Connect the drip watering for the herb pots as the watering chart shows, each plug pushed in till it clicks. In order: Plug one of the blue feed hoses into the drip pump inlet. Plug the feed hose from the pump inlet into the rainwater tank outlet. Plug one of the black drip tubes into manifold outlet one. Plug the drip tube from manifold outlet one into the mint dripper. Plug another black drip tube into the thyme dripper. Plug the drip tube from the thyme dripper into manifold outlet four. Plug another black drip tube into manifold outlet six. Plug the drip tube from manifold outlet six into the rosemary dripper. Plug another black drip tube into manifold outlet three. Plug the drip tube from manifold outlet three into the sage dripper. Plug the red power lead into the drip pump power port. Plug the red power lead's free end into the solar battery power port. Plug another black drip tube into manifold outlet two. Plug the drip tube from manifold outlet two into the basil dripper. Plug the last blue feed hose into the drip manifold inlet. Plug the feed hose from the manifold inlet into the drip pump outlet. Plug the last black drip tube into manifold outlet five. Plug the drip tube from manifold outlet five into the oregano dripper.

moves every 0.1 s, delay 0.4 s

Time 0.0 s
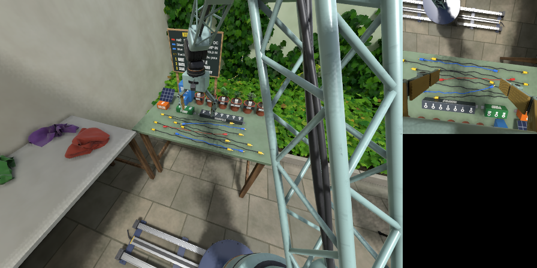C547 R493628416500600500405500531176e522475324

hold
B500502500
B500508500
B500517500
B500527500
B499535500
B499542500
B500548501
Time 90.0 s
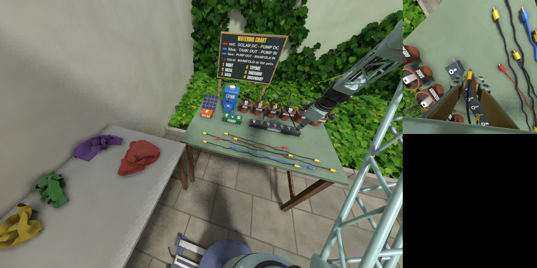C547 R668664419504596528418519446015e622496329

R487496506510504508500
R488495508511504508500
R489495509511505509500
R493495514512505510500
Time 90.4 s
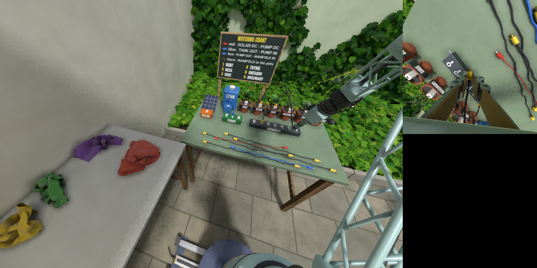C547 R662662421496591541412516454015e624493325

R497495520514506510500
R504497524516506511500
R511500526516506511500
R515509526516507511500
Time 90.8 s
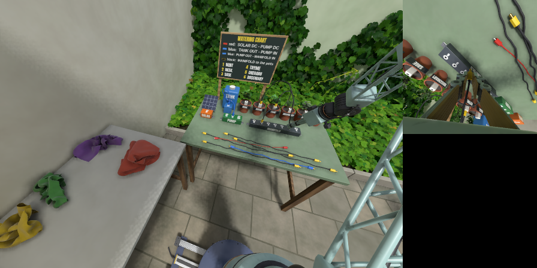C547 R657660425489583555408512464015e626494324

R513517525516507510500
R510522520513505506500
R505521512
R501515506
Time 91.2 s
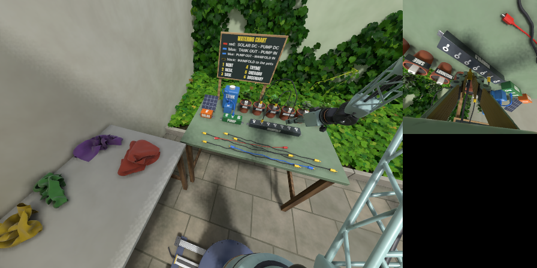C547 R660661435483569571403503474015e635503327

R499510503
R499505501500501500500
R500503501
hold
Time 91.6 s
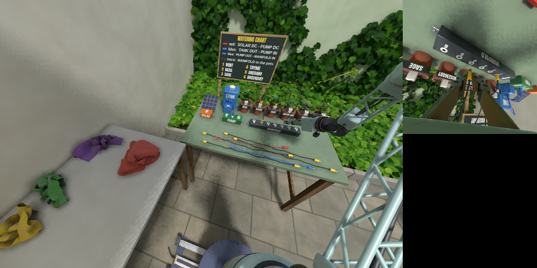C547 R663669441482559578402500478015e641514331

R500501500
hold
hold
hold
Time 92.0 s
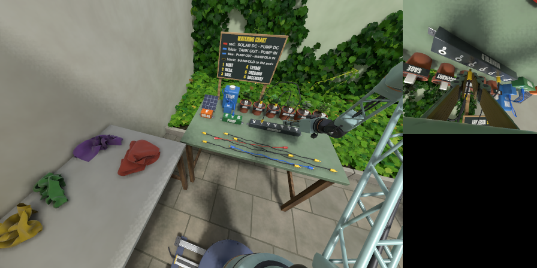C547 R663671442483559579402500479015e642516333

hold
R500501500
R500505500
R500509500499500500500
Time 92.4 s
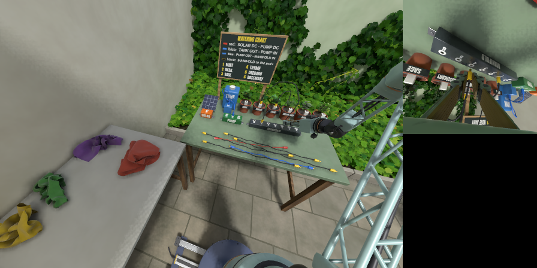C547 R663671442483559579402500479015e642516333

R500510500
R500509499
R500509500
R500509500
R500509500
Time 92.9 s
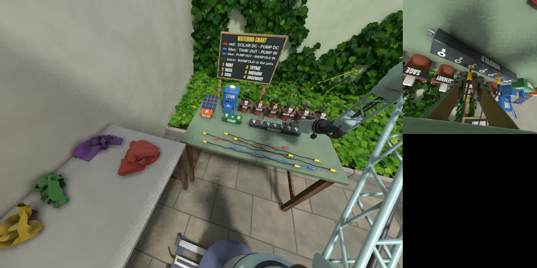C547 R662674442483560578402500479015e642519334

R500508500
R500509500
R500508500
hold
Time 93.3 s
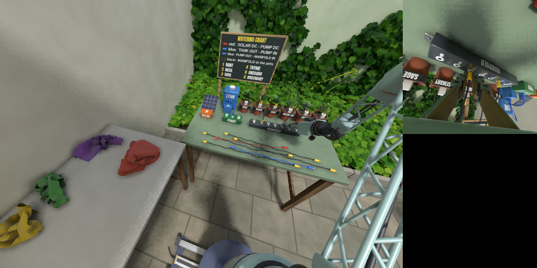C547 R662677442483559579402500479015e644521335

hold
hold
hold
R500504500
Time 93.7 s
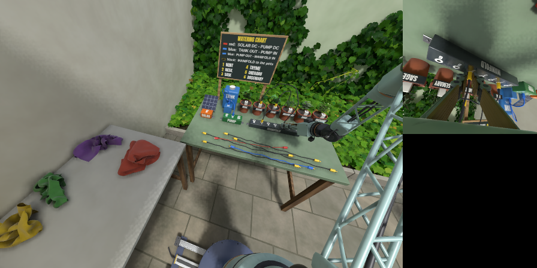C547 R663678442483559579402500479015e644522335

R500502500498500499514
R500502500499500499511
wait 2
R500499500499500500500
hold
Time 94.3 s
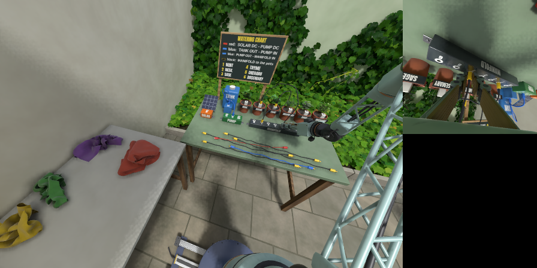C547 R662678442483559579402500479015e644522335

hold
hold
R502491491
R504481482499500499500
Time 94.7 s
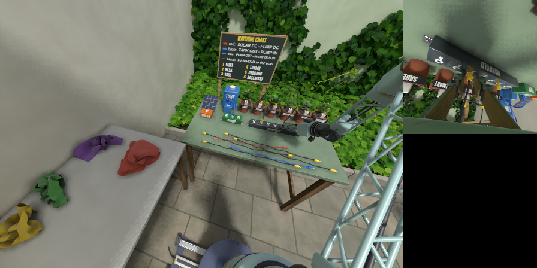C547 R662678442483560578402500479026e644522335

R505476476495497496500
R504480478490494492500
R503483478486493490500
R502485478485492489500
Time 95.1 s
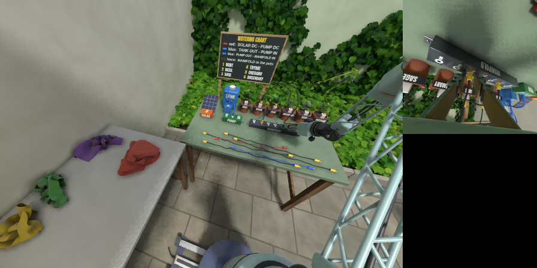C547 R663676439484560578402500479026e643517332

R502488479484492488500
R501489480485493488500
R500491482486494489500
R500494483486494490500
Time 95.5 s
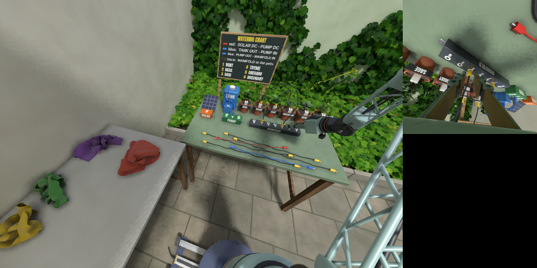C547 R665667429486572568405509471026e637503325

R500495486487494491500
R500495487489495491500
R500496487489496492500
R499497488489496492500
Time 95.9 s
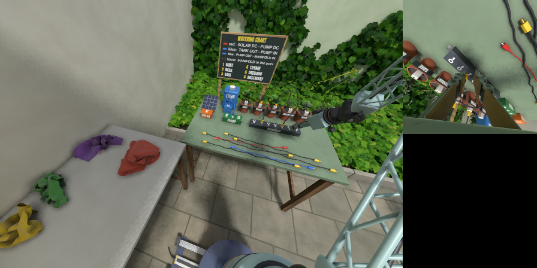C547 R665663421492585552410517459026e629494323

R500497489489495492500
R499497488490495491500
R499497488490496491500
R498497488489495491500
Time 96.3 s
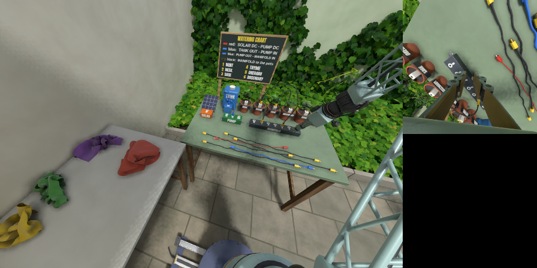C547 R665661416498591540415520451026e624491323

R500498487488495491500
R500498486487495490500
R500498485486494489500
R499497484485493488500
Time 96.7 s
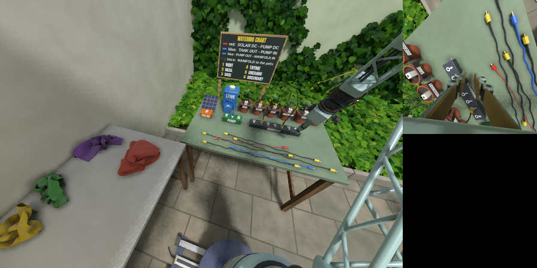C547 R665659411507596528422523442026e618488324

R499497483485494487500
R499498483485494486500
R500500483485493487500
R501501483485493487500
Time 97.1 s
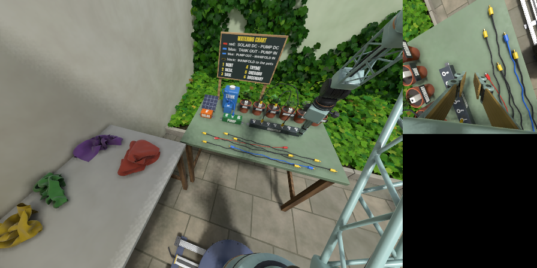C547 R665658404518598513430522432026e611487326

R501502483485493487500
R500503482485493486500
R501506482485493486500
R502509482485494487500
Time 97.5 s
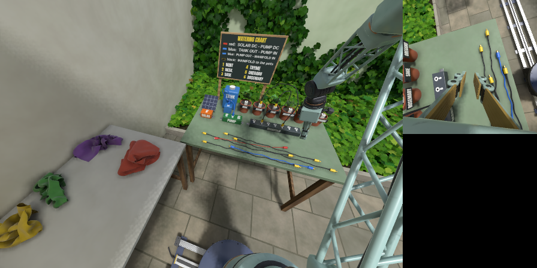C547 R665657396535593495443517420026e602488332

R503514484485494487500
R503519488486494487500
R503521492490495491500
R504520496495498495500
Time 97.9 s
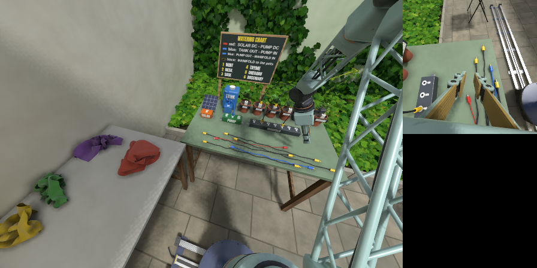C547 R665659388552583482455509411026e596493340

R504515498498499497500
R502510500
R501504499
R500502499
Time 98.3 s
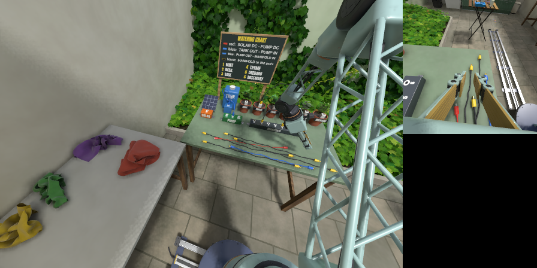C547 R666666383564573475462501407026e594502348

hold
hold
hold
R509506496499500498500
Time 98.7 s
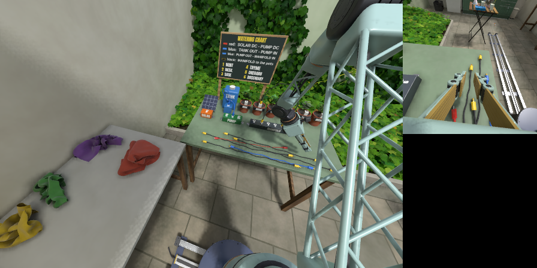C547 R668670383566570474463500407026e595507352

R519513491498500495500
R529521487496500491500
R532522485495500488500
R529524486496500488500
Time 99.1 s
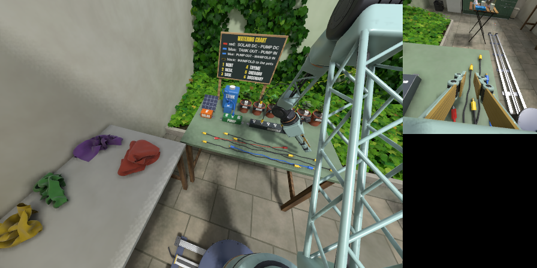C547 R668671383566570474463500407026e595508353

R524524489497500490500
R515521493498499493500
R508517497
R504510498500499498500
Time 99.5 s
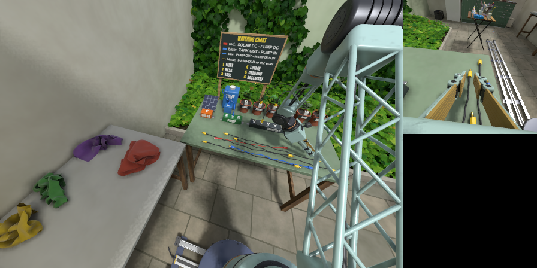C547 R678678377573562470462499407026e601518357

R502507499
hold
hold
hold
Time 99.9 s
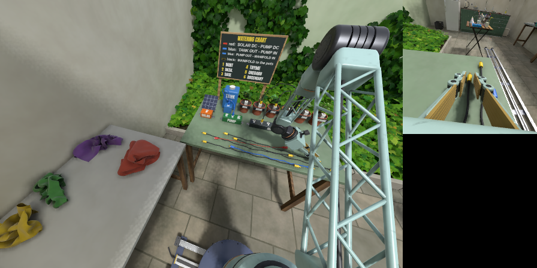C547 R686688374578553468462500407026e606532364

R500500500500500500474
hold
hold
hold
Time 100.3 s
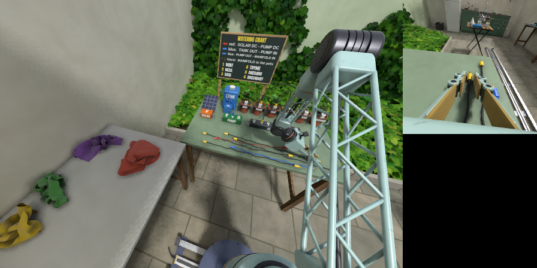C547 R686689374579553468463500407026e606533364

hold
hold
R500489502502501502500
R500478506505503504500
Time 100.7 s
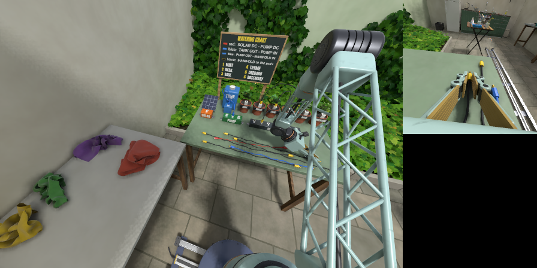C547 R686689374579553468462500407014e606533364

R499471512509506508500
R498472518512508511500
R498474522513508513500
R498477524514508513500
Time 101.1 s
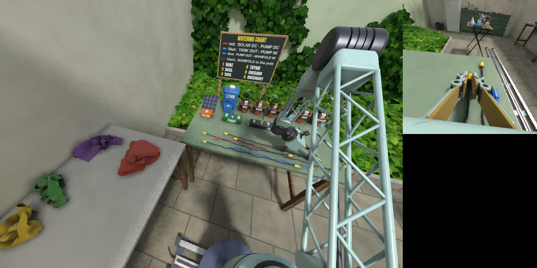C547 R686684375577555469461502408014e605528361

R498481524514508513500
R499483524515508513500
R499484524515508513500
R500486522515508513500
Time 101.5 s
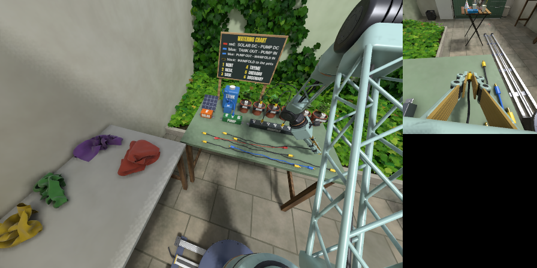C547 R685674382566570471451510413014e606515353

R501487522515507513500
R501489522515507513500
R501490522515508513500
R502491521516508513500
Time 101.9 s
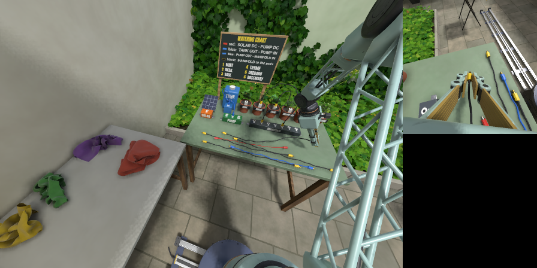C547 R684667392549585479438517423014e610505344

R502492521516508513500
R502493521516508513500
R502494522516508513500
R504496521516508513500
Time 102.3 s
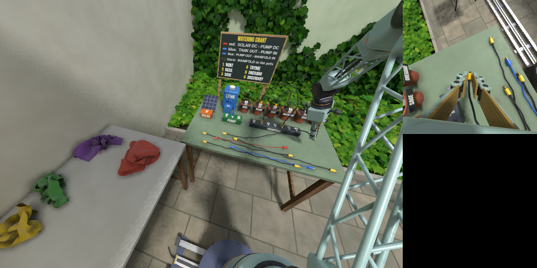C547 R685662403530595495425520437014e617498335

R503496521516507513500
R503498522516507513500
R503499523516508512500
R504501523516508512500
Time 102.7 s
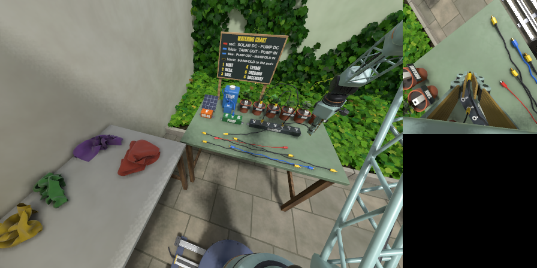C547 R685659411516598510416519450014e622497330

R503503524516508513500
R502506525516508513500
R502513525516507512500
R502518523515507511500
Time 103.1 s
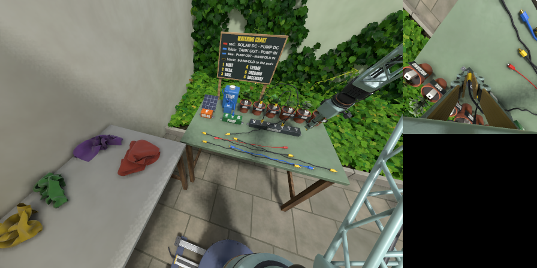C547 R687659421501595530407512465014e632500326

R501522517511505507500
R500521510
R500515505
R499510502
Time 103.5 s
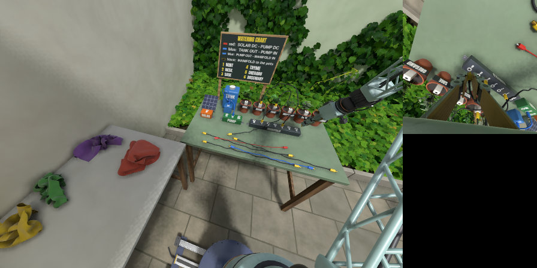C547 R687663432490587549403501477014e640508327

R499505501
R500502501
hold
hold
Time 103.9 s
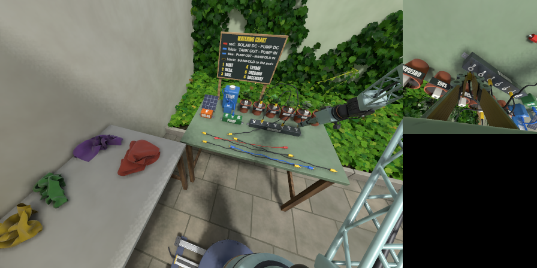C547 R687670434489584553402500479014e643513329

hold
hold
hold
hold
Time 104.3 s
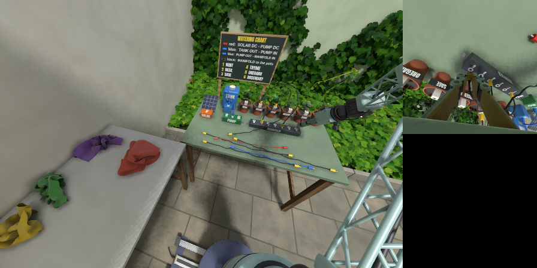C547 R687671435489584553402500479014e643514329

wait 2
R499504500
R499508500
R500510500
R500509500
R500508500
R500509500
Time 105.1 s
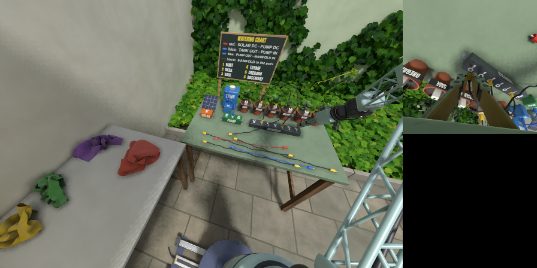C547 R687672435489584553402500479014e644515330

R500509500
R500509500
R500510500500500500500
R500510500
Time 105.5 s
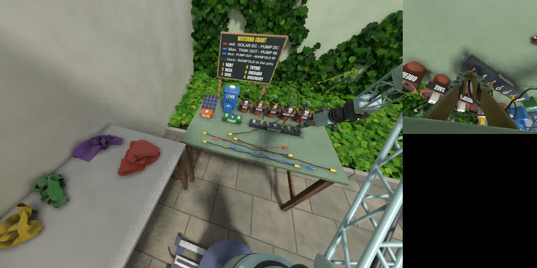C547 R687675435489584553402500479014e645517331

hold
hold
R499504501
R499502500499500500514
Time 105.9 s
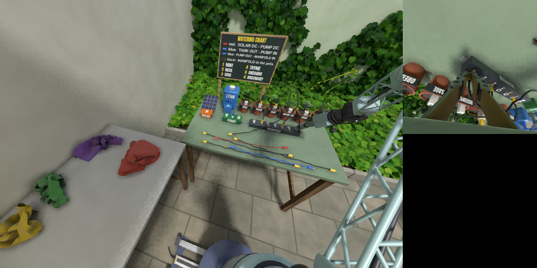C547 R687677435489583555402501479014e646518331

R499502500499500500511
hold
R500500501
hold
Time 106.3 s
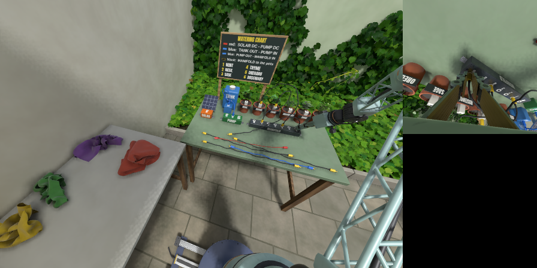C547 R687677435489583554402500479014e646518331

hold
hold
R501488493
R502475486499501500500
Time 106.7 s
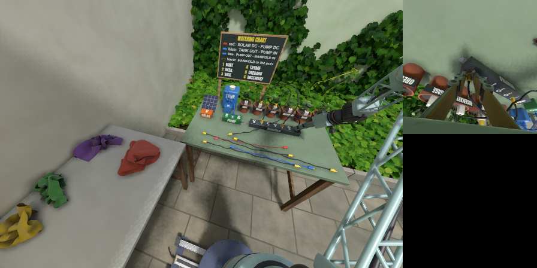C547 R687678435488584553402500479026e645518331

R497462479496505502500
R489460476492510505500
R476465475489513507500
R465473477488514508500
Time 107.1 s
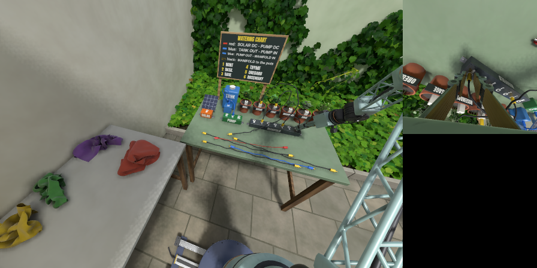C547 R687672432489584554402500480026e644513328

R458483483488514508500
R455486489488514508500
R455488494487514508500
R454489498487513508500
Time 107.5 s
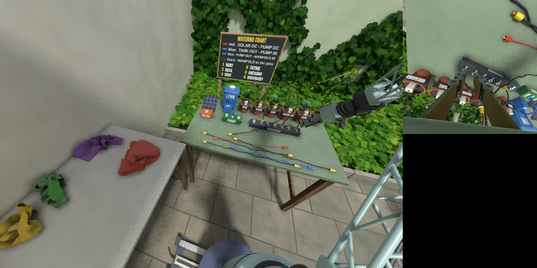C547 R678658422491589545400490499026e634497321

R456489500488513508500
R456491501488514508500
R458492502488514508500
R458491503488514508500
